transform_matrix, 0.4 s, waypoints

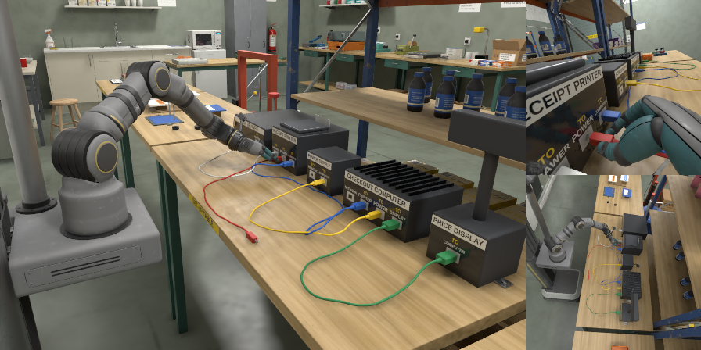R 602 191 40, 81 -5 -59, -1 -100 6, 3, tips 13 28 104, 13 49 105, 6 38 53. Base. Camera 23 -892 444, 42 84 -35, 90 -45 0
matrix: 0.589 -0.012 0.808 0.602 0.041 -0.998 -0.045 0.191 0.807 0.060 -0.588 0.040; gripper: 0.003; thumb: 0.013 0.028 0.104; index: 0.013 0.049 0.105; middle: 0.006 0.038 0.053
base: 0.000 0.000 0.000

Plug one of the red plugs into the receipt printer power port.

matrix: 0.589 -0.012 0.808 0.608 0.042 -0.998 -0.045 0.192 0.807 0.060 -0.587 0.039; gripper: 0.000; thumb: 0.016 0.043 0.099; index: 0.016 0.035 0.099; middle: 0.005 0.038 0.052
